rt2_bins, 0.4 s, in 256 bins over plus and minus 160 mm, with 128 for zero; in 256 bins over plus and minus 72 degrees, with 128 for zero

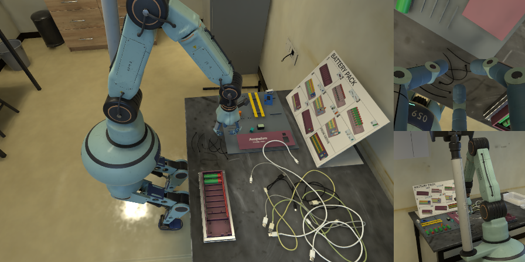R 340 -17 100, -1 8 -100, 0 -100 -8, 32, tips 0 -24 146, 21 12 146, -21 12 146. Base. Camera 213 -659 880, 1 64 -77, 100 -6 -5

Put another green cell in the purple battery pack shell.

0 155 201 93 120 128 128 197 128 128 128 128 128 128 128 128 128 128 128 128
